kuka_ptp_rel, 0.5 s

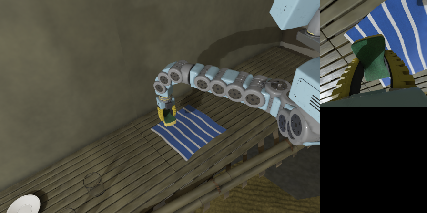R joints 17 31 -28 -1 3 -30 35, 716 282 108, 0 0 -100, 8 -100 0, 43. Torso joints 352. Base. Camera -246 534 1046, 74 -17 -65, -31 -95 -10

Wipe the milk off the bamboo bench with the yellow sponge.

PTP_REL {A1 0.09, A2 0.01, A3 -0.05, A4 -0.01, A5 0.01, A6 0.01, A7 0.00}
GRIP(39.7)
SET_base({forward 74.5, left 21.5, turn_left -17.23})
